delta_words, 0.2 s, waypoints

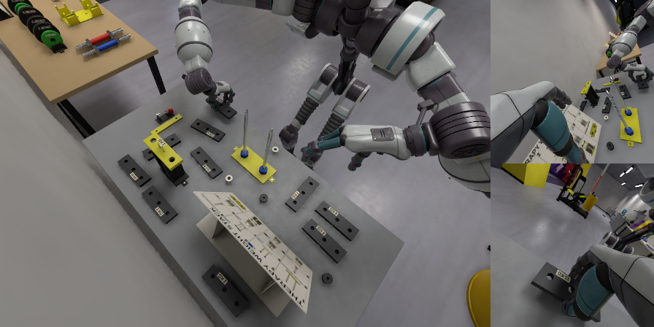R -93 821 809, 1 100 1, 69 -1 72, 50, tips 22 21 153, 31 91 155, 6 92 154. L 240 496 303, -30 95 4, 95 30 -11, 119, tips 21 14 152, 30 -130 154, 6 -130 154. Base. Camera 881, 3 87 50, 100 -3 0

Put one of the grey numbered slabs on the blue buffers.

R up 3 close 15t504537490i499475493m500486496 L right 1 B500500500
